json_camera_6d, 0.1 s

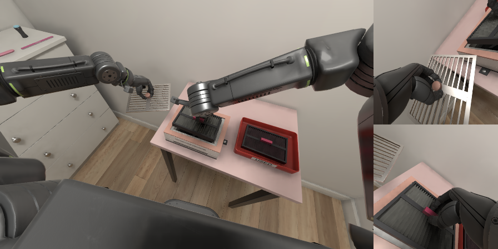R 48 -26 526, -12 60 79, 43 -69 58, 8, tips 13 28 104, 20 48 106, 6 49 105, -8 36 47, -18 35 43. L -174 -123 587, 0 57 82, -62 64 -45, 10, tips 14 -30 103, 23 -55 105, 4 -51 105, -8 -36 47, -18 -35 43. Base. Camera 1326, 0 -57 -82
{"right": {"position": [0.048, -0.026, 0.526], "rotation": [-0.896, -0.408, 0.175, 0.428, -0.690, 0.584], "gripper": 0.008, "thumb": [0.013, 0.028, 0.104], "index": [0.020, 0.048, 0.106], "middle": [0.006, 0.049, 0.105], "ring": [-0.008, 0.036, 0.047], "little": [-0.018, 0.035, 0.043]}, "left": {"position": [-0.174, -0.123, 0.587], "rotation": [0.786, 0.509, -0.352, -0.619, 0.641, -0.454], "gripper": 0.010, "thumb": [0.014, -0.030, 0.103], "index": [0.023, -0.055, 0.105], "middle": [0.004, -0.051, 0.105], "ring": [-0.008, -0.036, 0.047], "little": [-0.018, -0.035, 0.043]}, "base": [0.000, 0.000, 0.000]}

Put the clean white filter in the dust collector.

{"right": {"position": [0.047, -0.023, 0.531], "rotation": [-0.899, -0.405, 0.165, 0.419, -0.691, 0.589], "gripper": 0.000, "thumb": [0.014, 0.037, 0.102], "index": [0.019, 0.042, 0.104], "middle": [0.005, 0.045, 0.103], "ring": [-0.008, 0.036, 0.047], "little": [-0.018, 0.035, 0.043]}, "left": {"position": [-0.174, -0.123, 0.587], "rotation": [0.786, 0.508, -0.352, -0.619, 0.642, -0.453], "gripper": 0.000, "thumb": [0.014, -0.035, 0.101], "index": [0.020, -0.050, 0.104], "middle": [0.005, -0.050, 0.103], "ring": [-0.008, -0.035, 0.047], "little": [-0.018, -0.035, 0.043]}, "base": [0.000, 0.000, 0.000]}
